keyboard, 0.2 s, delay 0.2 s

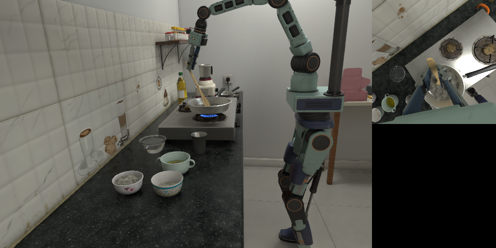R 21 118 1468, -29 94 18, 54 1 84, 20. Base. Camera 501, -2 29 96, 100 6 0

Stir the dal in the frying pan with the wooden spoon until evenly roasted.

> d8 f7 s16 k4 e2 l1 x20
